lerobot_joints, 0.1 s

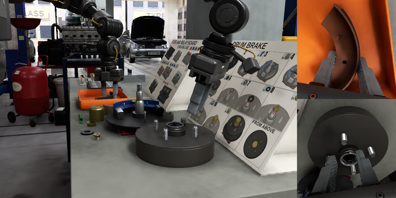R joints 100 26 -127 74 -59 35 7, 573 -252 119, -22 22 -95, -72 -70 0, 32. L joints 90 45 -121 107 -60 -9 28, 460 339 26, 0 0 -100, 86 -52 0, 35. Torso joints 781. Camera 290 -846 274, 27 94 -21, 96 -27 0
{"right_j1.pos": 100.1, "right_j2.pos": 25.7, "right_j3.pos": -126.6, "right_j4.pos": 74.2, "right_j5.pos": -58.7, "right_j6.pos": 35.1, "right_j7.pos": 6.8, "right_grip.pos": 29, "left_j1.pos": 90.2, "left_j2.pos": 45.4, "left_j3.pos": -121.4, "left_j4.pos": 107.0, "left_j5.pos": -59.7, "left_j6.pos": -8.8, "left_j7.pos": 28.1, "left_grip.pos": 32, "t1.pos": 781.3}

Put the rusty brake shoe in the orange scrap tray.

{"right_j1.pos": 100.0, "right_j2.pos": 25.6, "right_j3.pos": -126.7, "right_j4.pos": 74.1, "right_j5.pos": -58.7, "right_j6.pos": 35.2, "right_j7.pos": 6.8, "right_grip.pos": 29, "left_j1.pos": 90.0, "left_j2.pos": 45.4, "left_j3.pos": -121.4, "left_j4.pos": 107.0, "left_j5.pos": -59.6, "left_j6.pos": -8.9, "left_j7.pos": 28.1, "left_grip.pos": 49, "t1.pos": 781.3}
